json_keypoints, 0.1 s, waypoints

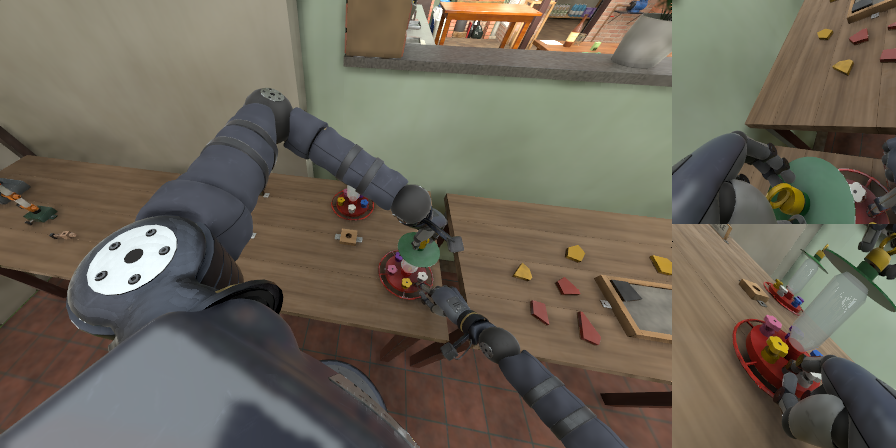R 470 -7 808, 15 27 -95, 46 83 31, 0, tips 33 78 94, 29 110 121, 5 40 64, -10 38 58, -22 37 54. L 510 95 1000, -1 0 -100, -97 25 1, 31, tips 15 -24 124, 23 -69 125, 6 -70 125, -10 -41 66, -21 -39 60. Base. Head 41 52. Camera 104 50 1504, 47 41 -79, 66 -75 0
{"right": {"points": [452.7, -40.1, 922.2, 465.5, -15.7, 804.9, 474.8, 0.9, 811.1], "thumb": [32.9, 78.0, 94.0], "index": [28.9, 109.7, 121.5], "middle": [5.2, 39.9, 63.9], "ring": [-10.0, 37.9, 58.4], "little": [-22.2, 37.3, 54.4]}, "left": {"points": [511.1, 94.5, 1120.5, 485.5, 101.2, 1000.7, 534.9, 88.3, 1000.3], "thumb": [15.2, -23.7, 124.3], "index": [23.4, -69.4, 125.3], "middle": [6.4, -70.0, 125.0], "ring": [-9.7, -40.7, 65.7], "little": [-21.5, -39.1, 59.6]}, "base": [0.0, 0.0, 0.000], "head": [0.719, 0.906]}

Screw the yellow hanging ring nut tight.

{"right": {"points": [454.0, -39.5, 910.8, 464.0, -20.3, 792.3, 473.2, -3.3, 797.6], "thumb": [33.1, 78.1, 94.3], "index": [26.4, 91.2, 126.3], "middle": [5.2, 39.9, 63.8], "ring": [-10.0, 37.9, 58.3], "little": [-21.6, 37.3, 54.9]}, "left": {"points": [512.4, 94.0, 1118.9, 486.3, 88.1, 999.1, 536.8, 99.6, 998.7], "thumb": [15.4, -24.3, 124.3], "middle": [6.0, -69.9, 125.1], "ring": [-9.7, -40.7, 65.8], "little": [-21.1, -39.0, 58.9]}, "base": [-0.1, 0.0, 0.001], "head": [0.717, 0.906]}
